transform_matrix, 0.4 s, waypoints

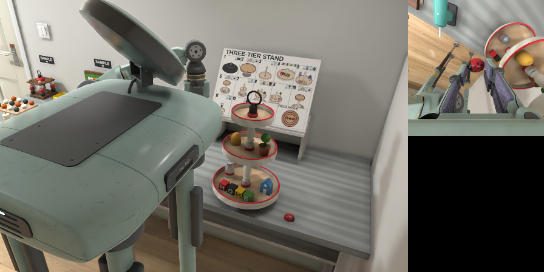R 494 22 296, -13 -11 -99, 54 -84 2, 35. Base. Camera -427 -422 816, 79 36 -49, 42 -91 1
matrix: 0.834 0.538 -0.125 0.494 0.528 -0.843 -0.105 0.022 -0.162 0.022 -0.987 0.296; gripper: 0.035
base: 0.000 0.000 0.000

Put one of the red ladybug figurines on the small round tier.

matrix: 0.626 0.778 0.051 0.550 0.775 -0.613 -0.155 -0.024 -0.089 0.136 -0.987 0.377; gripper: 0.031
